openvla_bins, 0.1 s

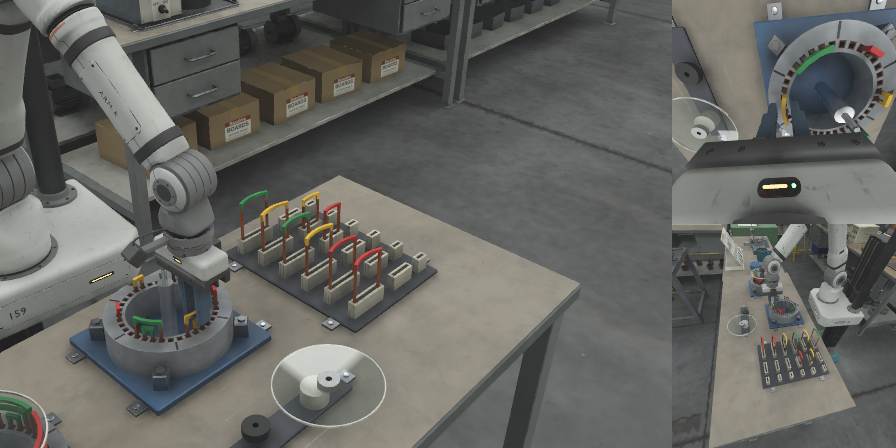R -208 131 1122, -2 84 54, -76 -36 54, 19. Camera 1675, 3 -84 -54

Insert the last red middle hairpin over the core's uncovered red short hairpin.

130 119 126 128 128 128 44
